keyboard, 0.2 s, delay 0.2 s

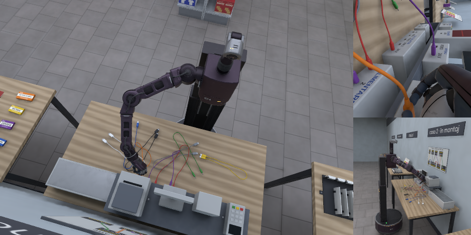R -142 1245 218, -17 73 -66, 97 0 -25, 4, tips 16 26 91, 16 47 93, 6 38 53, -9 36 47, -18 35 43. Base. Camera 2210, 5 90 43, 100 -6 0

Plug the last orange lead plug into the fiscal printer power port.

> d3 r11 w9 z15 thumb -1 3 1 index -1 1 0 middle 0 1 3 ring 0 -1 3 little 0 -1 2
